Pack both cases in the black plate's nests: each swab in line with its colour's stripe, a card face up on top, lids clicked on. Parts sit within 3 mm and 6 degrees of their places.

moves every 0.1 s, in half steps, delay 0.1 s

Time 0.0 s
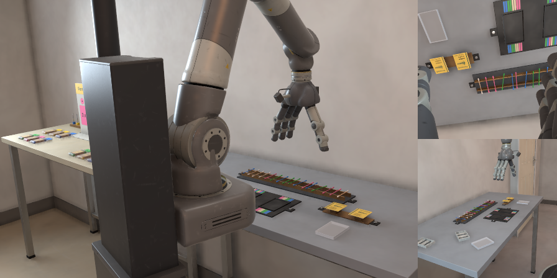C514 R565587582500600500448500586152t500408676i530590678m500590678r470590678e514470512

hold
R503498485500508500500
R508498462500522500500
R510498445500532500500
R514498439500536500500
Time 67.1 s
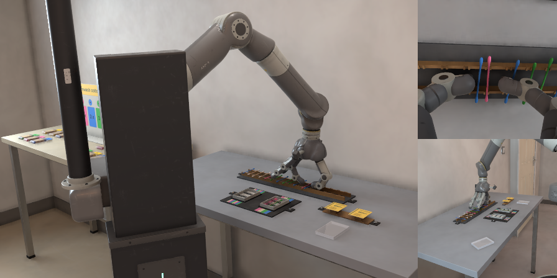C514 R578640623495600506429492570029t500472658i530623658m500524660r470625657e515506588

hold
R502484499
R502474499t500504500m500496500
R501480497504500503500t500507500m500493500
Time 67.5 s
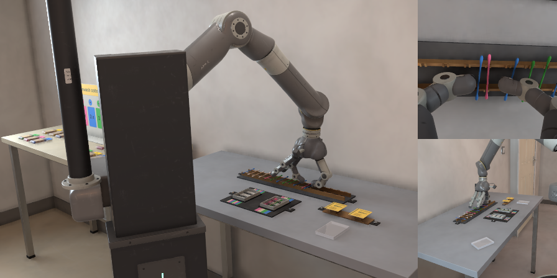C514 R578638623495600506429492570028t500473658i530625657m500524660r470625657e514505588

R503494496506500508500t500501499i500498502m500497499r500498502
R507498496507500510500t500501500i500500501m500497500r500499500
R507498496509500509500t500503500m500495500
R503498496509500509500
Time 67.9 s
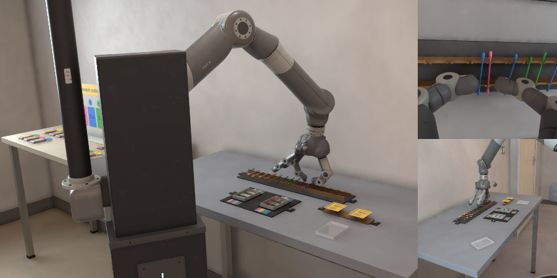C514 R579636623489599510430485570019t500477658i530625657m500519660r470623659e516505584

R504498495509500509500t500504500m500496500r500503497
R504500495509500509500t500504500i500501499m500498500
R504498495508502507500t500500499
R504498498505500504500t500501499i500500499m500496499r500504497
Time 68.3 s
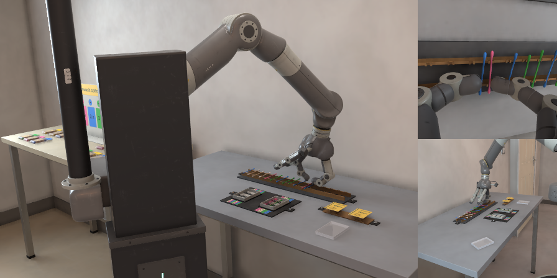C514 R580636622483597517431476568010t500481658i530623659m500515660r470620661e521507580

Rt500503500i500502498m500499500r500505495
Rt500502499i500502498m500498499r500504496
Rt500502500i500504496m500501500
Ri500505496
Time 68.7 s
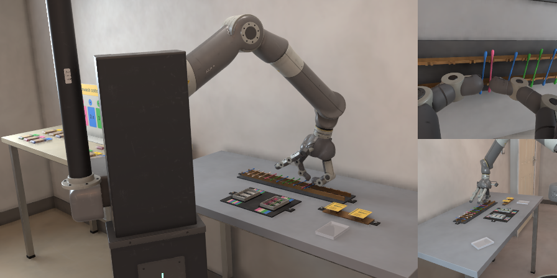C514 R580636622482597518431474568006t500483657i530621660m500513659r470624658e522507578

hold
R498502501495500494500t500505500i500503497m500496500
R496504500485500483500
R494506501481500481500t500505500
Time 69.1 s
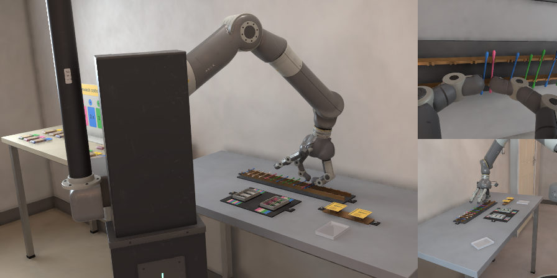C514 R580636622485598515431479569003t500485658i530624657m500512660r470624657e521507579

R496510502486500485500t500504500m500496500
R502514499491502491500t500504500
R501516497t500500499i500499501m500498499r500500501
R499512498t500498499m500500499
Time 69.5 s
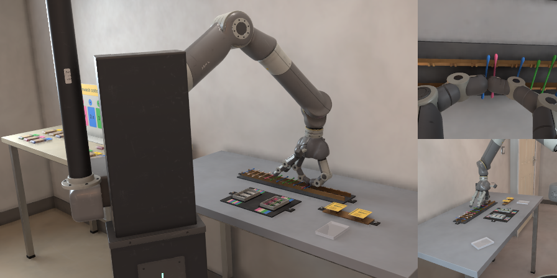C514 R580639622494600506430492571000t500489658i530624657m500509660r470624657e515505586

R500506500t500493500i500500501m500506500
Rt500487501i500501499m500513500r500499500
Rt500486503m500515501r500502498
Rt500490501m500514502r500504496
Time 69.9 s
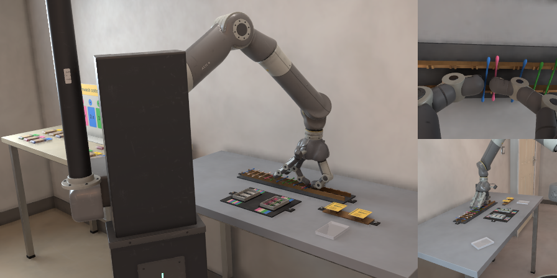C514 R580640622495600506430492571011t500481658i530624658m500515659r470621660e516506587

Ri500503497m500511502r500503497
Rm500504500r500505496
Rm500499500
Rt500499500r500503497
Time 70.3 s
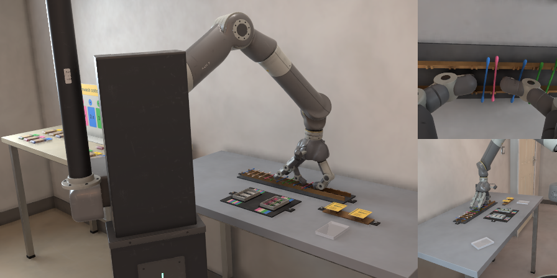C514 R580640622495600506430492571029t500474658i530622660m500527660r470623659e516506587

Ri500504496
hold
hold
R500486500i500503497
R500474500t500504500m500496500
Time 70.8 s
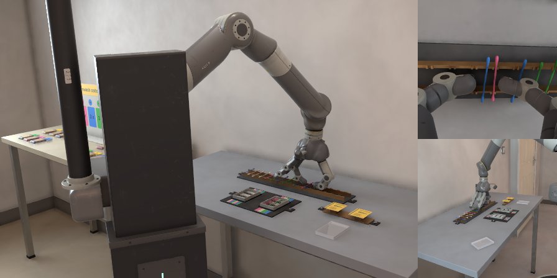C514 R580640622494600506430492571028t500473658i530622660m500525660r470624657e516506587

R499480498504500503500t500507500i500503497m500493500
R499494498506500508500t500502499i500502498m500497499r500498502
R504498498507500510500t500502500i500504497m500497500r500501500e515508486
R503498501509500509500t500503500m500495500
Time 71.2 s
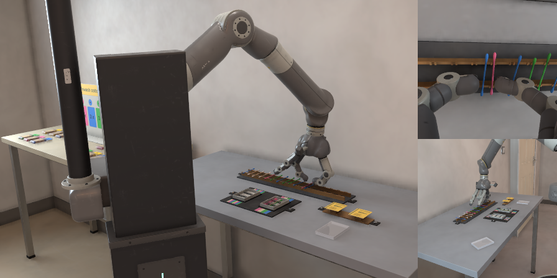C514 R580636621491599509430488570019t500477658i530621661m500520660r470624658e516504584

R499498503509500509500
R500498500509500509500t500504500m500496500
R502500499509500509500t500504500
R500498500508500507500t500500499
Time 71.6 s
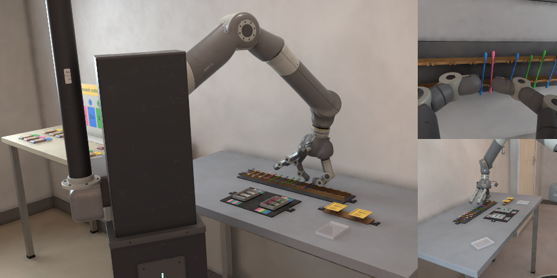C514 R580636622485598515431478569011t500480658i530625657m500515660r470624657e519506581

R502498499506500504500t500502498i500497503m500496498r500499501
Rt500500499i500499500m500499499r500500499
Rt500502499i500497502m500497498r500499501
R498500501t500502501i500501499m500501501r500502498
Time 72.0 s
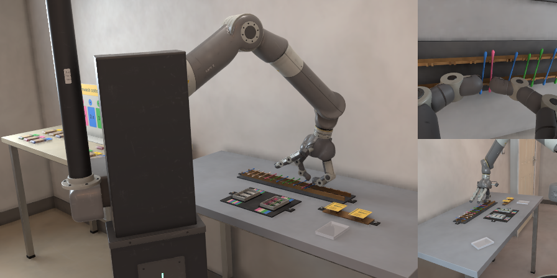C514 R580636622482597519432474568008t500482657i530622659m500513659r470622659e522507578

Rt500501500i500504497m500499500r500503498
Rt500502499i500502498m500496499r500499501
Rt500501500i500504496m500501501r500502498
R497500499
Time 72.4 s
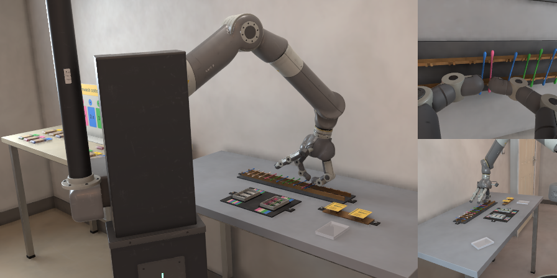C514 R580636622482597519432474568004t500483657i530622660m500511658r470623659e522507578

Rt500500501
R500500500i500501499m500502501
Rr500503497
hold
R498502501493500495500t500505500m500495500r500502498
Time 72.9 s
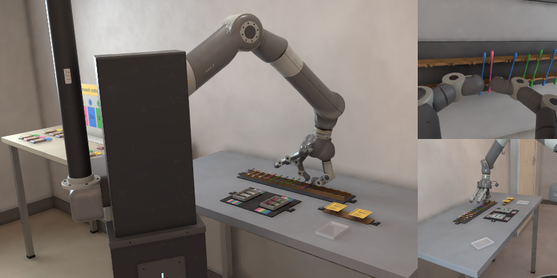C514 R580636622482597519432474568007t500483658i530625657m500514660r470622659e521507578

R497504499483500484500
R496506502481500481500t500505500m500495500
R496510502486500485500t500504500m500496500
R501514497491500491500t500500499m500499499
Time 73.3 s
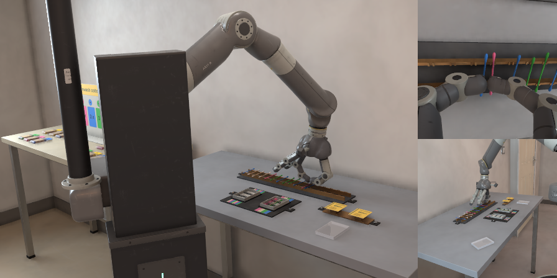C514 R579637622491599510430487570000t500488658i530625657m500509660r470622660e517505584

R502518499t500502498i500497503m500495497r500501499
R500512500t500500499m500497498r500502498
R500504500t500494500i500499501m500505499r500503497
Rt500487502i500501499m500514501r500505496
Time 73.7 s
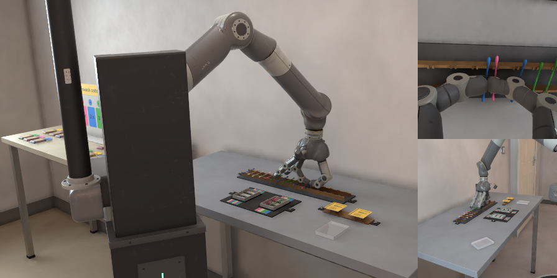C514 R580640621495600506429492570000t500489657i530623659m500508659r470621661e515506587

Rt500485503i500502498m500516501
Rt500489501m500515502
Rm500512502r500501499
R498502501m500505501
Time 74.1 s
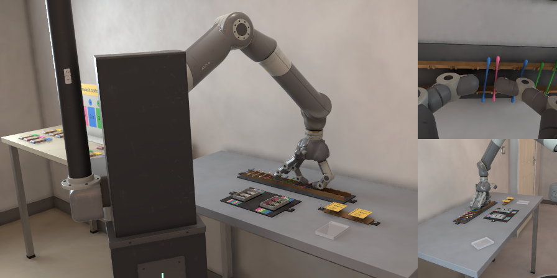C514 R580640621495600506429492570023t500476659i530624657m500522660r470624657e516506587

Rm500499500
hold
hold
R502498499
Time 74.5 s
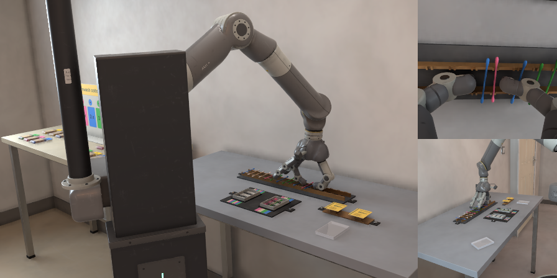C514 R580640621495600506429492570029t500473658i530624657m500525660r470625657e516506587

hold
hold
hold
R500486500
R500474500t500505500m500496500
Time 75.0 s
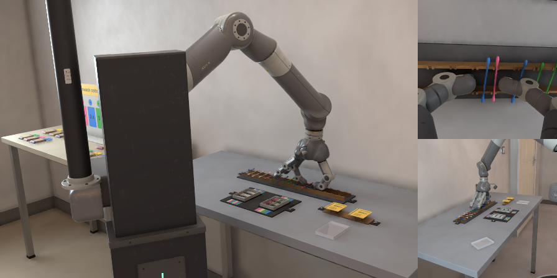C514 R580640621495600506429492570029t500473658i530624657m500525660r470625657e516506587

R500480500502500504500t500508500m500493500
R500494500506500508500t500502499i500498502m500497499r500498502
R502500499509500509500t500501500i500501500m500497500r500500499
R501498497509500509500t500503500m500495500
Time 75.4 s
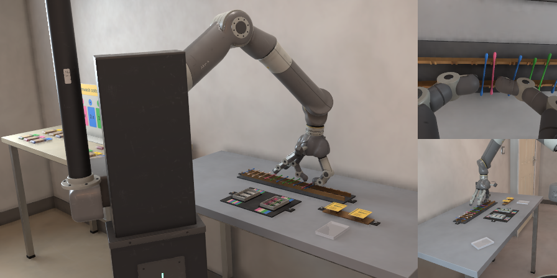C514 R580636622492599508430489570019t500478658i530624657m500520660r470624657e516505585

R500498500509500509500t500503500r500501499
R501500502509500509500t500504500m500495500r500503497
R500500500509500509500t500504500
R502496499508500507500t500500499m500499500
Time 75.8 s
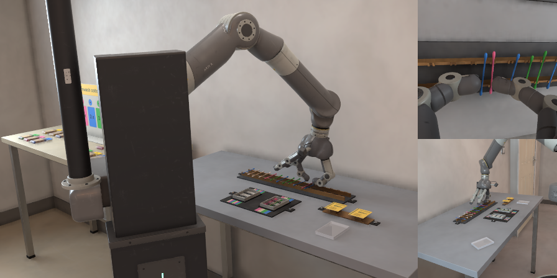C514 R580636622485598515431479569012t500480658i530624658m500515660r470621660e520506581

R502496499505500504500t500502498i500499501m500496498r500502498
R500500500t500502500i500501499m500500501r500504496
Rt500501499i500500499m500498499r500504497
Rt500503499i500497502m500496498r500501499
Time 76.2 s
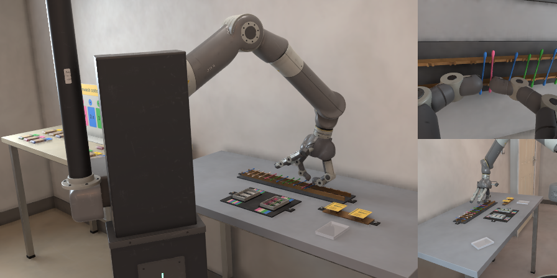C514 R580636622482597518432474568007t500482657i530623658m500512659r470620661e522507578

R500502500503500501500t500501500i500503497m500501500r500505496
R502510499507508505500i500503497r500503497
R504518498509516509500i500506494
R503522496506512508500i500503497
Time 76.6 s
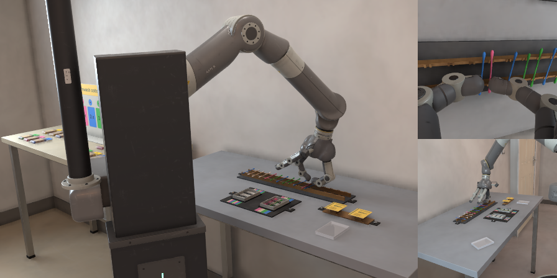C514 R580637622481596521434471569005t500483657i530620661m500512659r470624658e523508577

R500520500i500503497r500503497
R500512500i500503497r500504496
Ri500503497
Ri500503497m500501501
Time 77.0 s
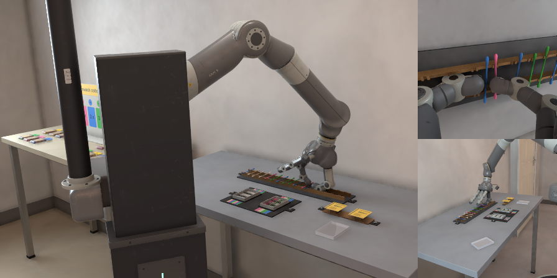C514 R580641622478594525439467572007t500483657i530617663m500513659r470622660e526511576

Rt500504500i500508493m500497501r500503497
Rt500505500m500496501
Rm500496501
Rt500504501m500496501
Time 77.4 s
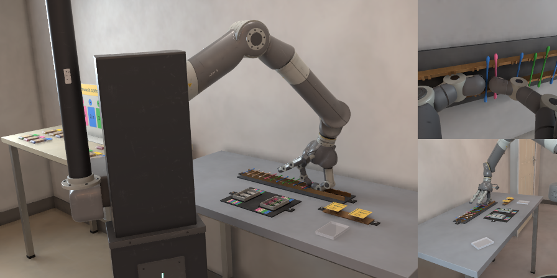C514 R580641621478594525439467572002t500486658i530619662m500511659r470621660e526511575

Rt500504501m500497501
R498502501t500500499i500503497m500499500
Rt500501498i500500499m500497498r500501499
Rt500502498i500497502m500496498r500498502
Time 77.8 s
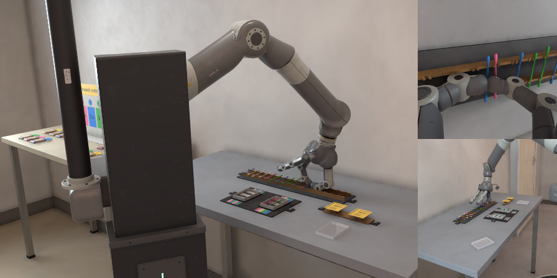C514 R581641621478594525439467572000t500489658i530621660m500508660r470621661e526511575

Ri500496503r500496503
Ri500498502r500496503
R500494500499500498500i500499500r500496503
R502482499r500494504
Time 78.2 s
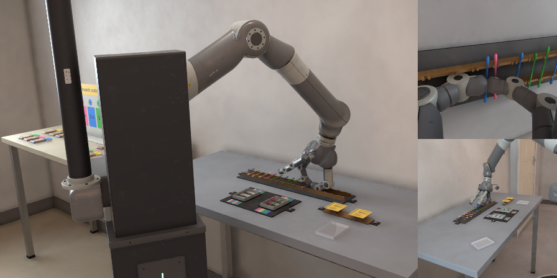C514 R580641622478594525439467572000t500489657i530613667m500507659r470616664e526511576

R506476495496500497500i500499500
R513480486492500493500i500494504m500497498r500495503
R513490486492500493500i500492505r500495503
R507496492495500496500r500495503
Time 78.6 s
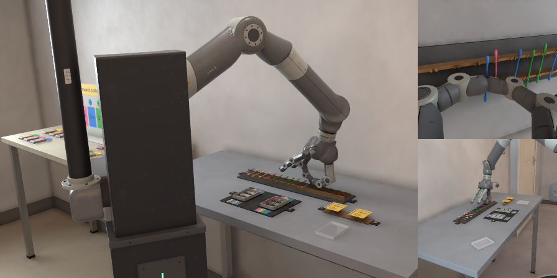C514 R582637620481596522438471573000t500490657i530611667m500507659r470610668e523508576

Ri500496502r500495503
Ri500498501
hold
R496494497m500496498
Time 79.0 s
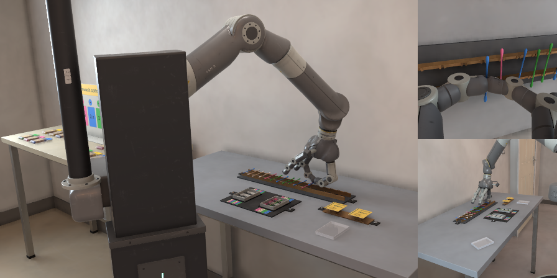C514 R583636619483597520437474573000t500490657i530604671m500507659r470605672e523508577

R492482493
R474480480500498500500r500499500e481472494
R450490460501496502500e476460483
R433498444501496502500
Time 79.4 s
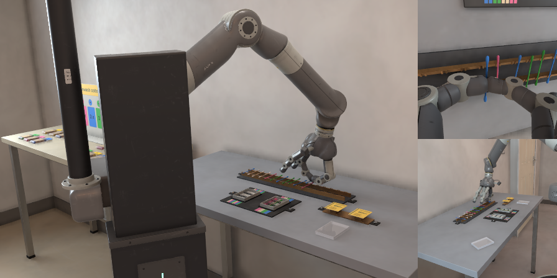C514 R579633616483597520436474573000t500490657i530604672m500506659r470603672e520504576

R428498438501496502500
R425500437501496502500
R425500437502496504500
R427502441502496504500
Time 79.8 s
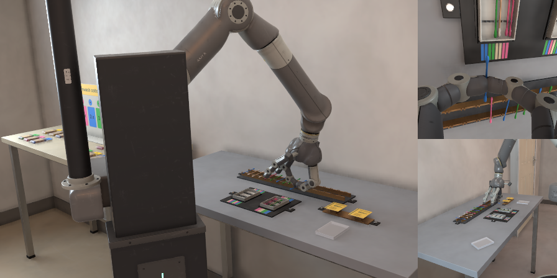C514 R562633602482596520435473570000t500490657i530604672m500506659r470603672e514493568

R433504444501496502500
R444512457501496502500
R465522471499496503500
R483522484t500501500m500498499
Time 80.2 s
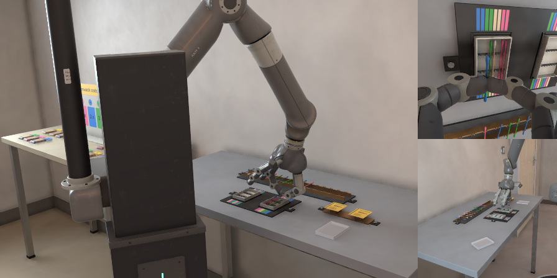C514 R549635591480596521433471568000t500490657i530604672m500506659r470603672e510487561

Rt500501500m500499500
Rt500498500m500502500
Rt500497500m500503500
Rt500495500m500505500
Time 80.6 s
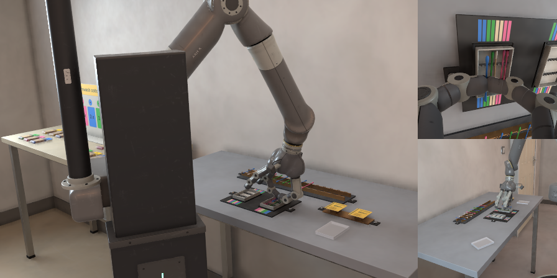C514 R547637590479596521433471568000t500489657i530604672m500507660r470603672e511488560

Rt500493500i500509494m500509500r500510494
R499500498i500514491r500515490
Rt500495500i500516489r500516489
Ri500511492r500511492
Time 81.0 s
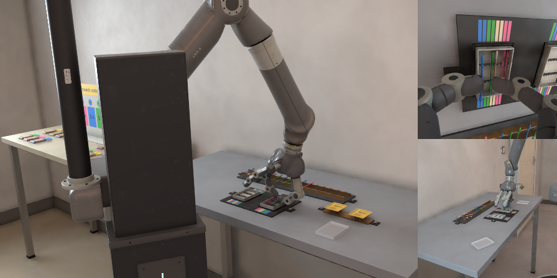C514 R547637590479596520433471568010t500482657i530614665m500516660r470614665e511488561

Ri500507494r500507494
Rr500504497
Rt500500501i500503498r500503498
hold
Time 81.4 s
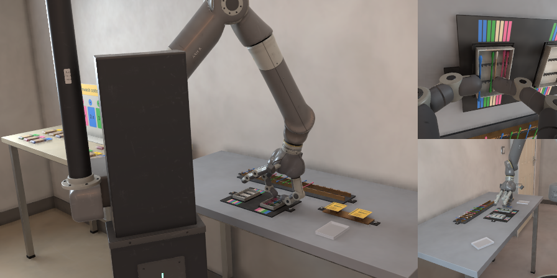C514 R548637590479596520433471568013t500481657i530623658m500517660r470624657e511488560

hold
R497504504495500494500
R494506505489500488500r500501499
R494506505486500485500
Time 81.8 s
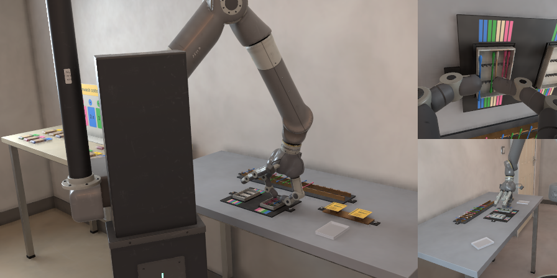C514 R547638590482597518432475569013t500481658i530625657m500517660r470623658e510487562

R497504504486500485500
R499504503486500485500r500502498
R498504501486500487500
R496504502487500489500
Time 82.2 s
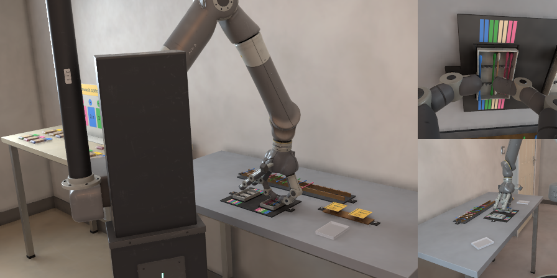C514 R547639591493600507430490570013t500481658i530625657m500517660r470623659e504485569

R498502501491500491500
R500502500493500495500
hold
R498500501
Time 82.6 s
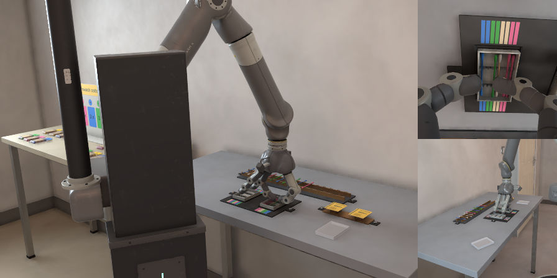C514 R547640591499600501430499571013t500481658i530625657m500517660r470623659e500485576

hold
R500496500
R505482506503500501500
R514468513504500503500t500503500m500497501r500502498
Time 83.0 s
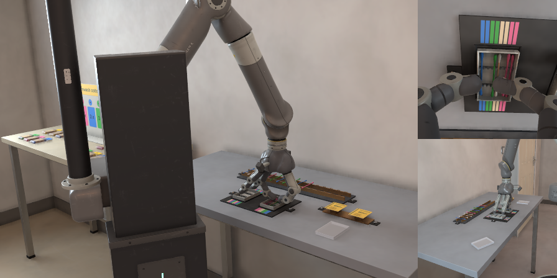C514 R547639591499600501430498571013t500481658i530625657m500517660r470623659e500485576

R532470531505500506500t500502499i500499501m500498499r500501499
R550482553506500508500t500503500i500500499m500498500r500502498
R561494565509500509500t500501499i500499501m500498499r500502498
R563498566510498511500t500501500i500501499m500499500r500503497e544540516
